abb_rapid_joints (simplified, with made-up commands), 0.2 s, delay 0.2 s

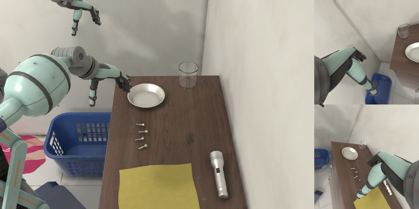R joints 63 124 -46 139 99 -57 28, 321 -427 256, 1 0 -100, 100 -4 1, 96, tips 15 -9 124, 21 102 125, 4 103 125, -12 103 122. L joints 101 15 -83 103 65 -95 86, 528 -39 244, 0 0 -100, -100 0 0, 96, tips 15 12 123, 21 -106 124, 4 -106 125, -13 -107 122. Torso joints 491. Camera -155 -1122 955, 52 53 -67, 71 -71 -1
T_ROB_R: MoveAbsJ [63.0,124.5,-46.5,139.1,98.7,-56.9,27.8], v10, fine, tool0;
T_ROB_R: g_MoveTo 96.0;
T_ROB_R: Set_thumb [15.1,-9.2,123.9];
T_ROB_R: Set_index [21.0,102.2,125.3];
T_ROB_R: Set_middle [4.0,102.8,125.3];
T_ROB_R: Set_ring [-12.5,102.8,121.7];
T_ROB_L: MoveAbsJ [101.0,14.8,-83.2,103.1,64.6,-95.2,85.7], v10, fine, tool0;
T_ROB_L: g_MoveTo 96.0;
T_ROB_L: Set_thumb [15.0,12.0,123.1];
T_ROB_L: Set_index [21.1,-105.6,124.2];
T_ROB_L: Set_middle [4.0,-106.2,125.3];
T_ROB_L: Set_ring [-12.6,-106.9,121.5];
Set_torso [491.1];

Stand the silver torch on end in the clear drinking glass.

T_ROB_R: MoveAbsJ [57.8,121.7,-50.1,127.9,90.0,-54.3,29.7], v300, fine, tool0;
T_ROB_R: g_MoveTo 64.1;
T_ROB_R: Set_thumb [15.2,9.1,124.4];
T_ROB_R: Set_index [21.0,85.0,125.5];
T_ROB_R: Set_middle [4.0,85.1,125.3];
T_ROB_R: Set_ring [-12.5,85.3,121.7];
